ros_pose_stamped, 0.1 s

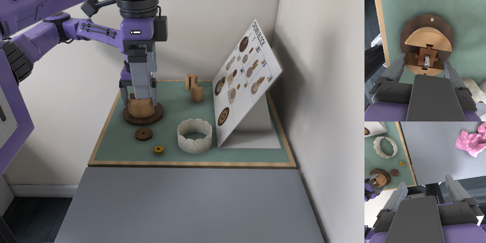R 489 17 343, 0 0 -100, 0 -100 0, 94. L 396 366 68, 0 0 -100, 100 -3 0, 90. Base. Camera 582 -494 614, -4 80 -59, 100 3 -3
right_pose: {position: {x: 0.4890, y: 0.0167, z: 0.3429}, orientation: {x: -1.000, y: 0.001, z: 0.000, w: 0.000}}
right_gripper: {position: 0.0940}
left_pose: {position: {x: 0.3957, y: 0.3664, z: 0.0676}, orientation: {x: 0.716, y: 0.698, z: 0.001, w: 0.000}}
left_gripper: {position: 0.0897}
base: {forward: 0.0000, left: 0.0000, turn_left: 0.000}

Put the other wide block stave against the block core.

right_pose: {position: {x: 0.4889, y: 0.0164, z: 0.3429}, orientation: {x: -1.000, y: 0.001, z: 0.000, w: 0.001}}
left_pose: {position: {x: 0.3960, y: 0.3663, z: 0.0652}, orientation: {x: 0.716, y: 0.698, z: 0.001, w: 0.001}}
left_gripper: {position: 0.0790}
